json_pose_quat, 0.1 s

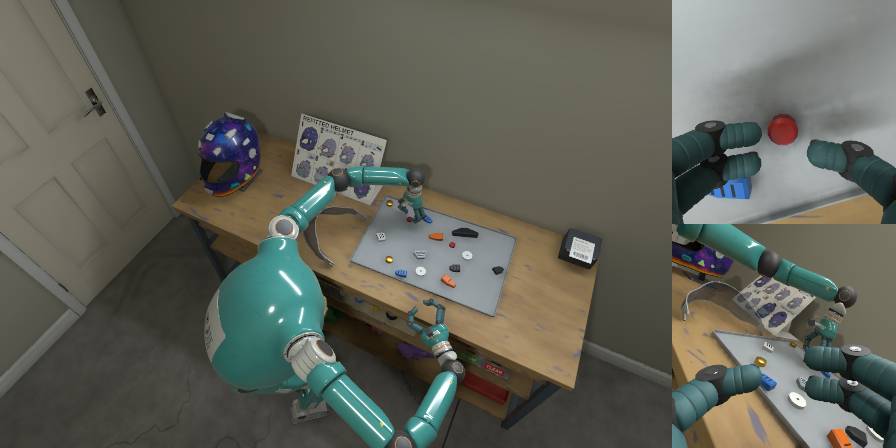R 478 -130 945, -3 100 7, 86 0 51, 28, tips 0 -23 129, 12 21 131, -12 22 131. L 641 316 829, 0 0 -100, -38 92 0, 30, tips 0 24 130, 12 -23 131, -12 -23 131. Base. Camera 84 -682 2211, 14 60 -79, 96 -28 -5
{"right": {"position": [0.478, -0.130, 0.945], "rotation": [0.373, -0.329, -0.600, -0.627], "gripper": 0.028, "thumb": [0.000, -0.023, 0.129], "index": [0.012, 0.021, 0.131], "middle": [-0.012, 0.022, 0.131]}, "left": {"position": [0.641, 0.316, 0.829], "rotation": [0.000, 0.194, -0.981, 0.000], "gripper": 0.030, "thumb": [0.000, 0.024, 0.130], "index": [0.012, -0.023, 0.131], "middle": [-0.012, -0.023, 0.131]}, "base": [0.000, 0.000, 0.000]}

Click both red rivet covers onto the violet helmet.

{"right": {"position": [0.479, -0.130, 0.945], "index": [0.012, 0.021, 0.130]}, "left": {"position": [0.640, 0.316, 0.814], "rotation": [0.002, 0.179, -0.984, 0.002], "middle": [-0.012, -0.022, 0.131]}}
